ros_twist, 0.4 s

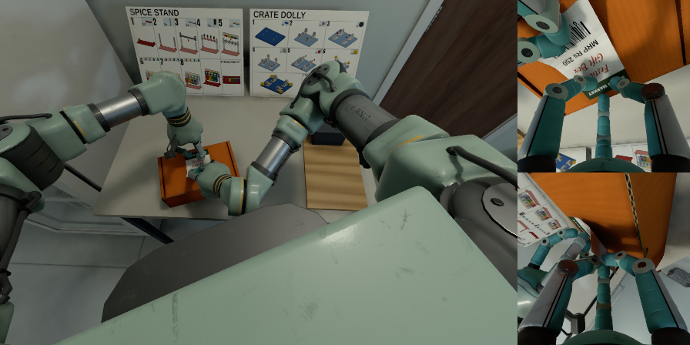R 450 7 109, 76 32 -57, -51 83 -22, 0, tips 0 -5 147, 7 4 145, -6 3 146. L 533 3 95, -1 -1 -100, 10 100 -1, 20, tips 0 18 147, 16 -9 146, -15 -9 146. Base. Head -23 60. Camera 89 -26 675, 45 -19 -87, -38 -92 0

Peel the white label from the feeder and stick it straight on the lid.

right_twist: {linear: {x: -0.001, y: 0.001, z: 0.000}, angular: {x: 0.00, y: 0.00, z: 0.00}}
right_gripper: {position: 0.000}
right_thumb: {thumb_x: 0.000, thumb_y: 0.000, thumb_z: 0.000}
right_index: {index_x: 0.000, index_y: 0.000, index_z: 0.000}
right_middle: {middle_x: 0.000, middle_y: 0.000, middle_z: 0.000}
left_twist: {linear: {x: -0.004, y: -0.001, z: -0.026}, angular: {x: 0.00, y: 0.00, z: 0.00}}
left_gripper: {position: 0.020}
left_thumb: {thumb_x: 0.000, thumb_y: 0.000, thumb_z: 0.000}
left_index: {index_x: 0.000, index_y: 0.000, index_z: 0.000}
left_middle: {middle_x: 0.000, middle_y: 0.000, middle_z: 0.000}
cmd_vel: {linear: {x: 0.000, y: 0.000}, angular: {z: 0.000}}
head: {pan: 0.00, tilt: 0.00}
